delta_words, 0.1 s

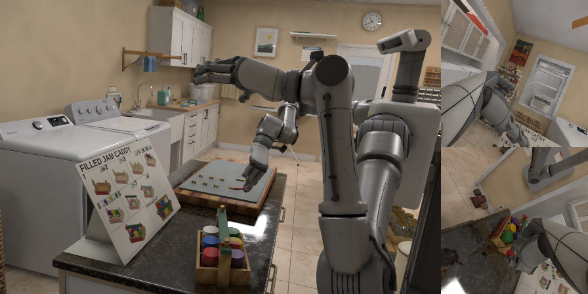R 122 374 1036, -42 91 -2, 2 -1 -100, 2, tips 16 37 134, 18 62 136, 7 49 67, -11 47 60. L 10 31 733, -55 34 76, 82 40 42, 104, tips 9 10 133, 25 -112 135, 6 -113 135, -11 -113 131. Base. Camera 1465, 2 23 97, 100 -9 0

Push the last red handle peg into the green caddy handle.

R left 6 near 55 ccw 1 close 2t501513496i502486495m500500501r500500500 L right 0 tipaway 0 B500500500
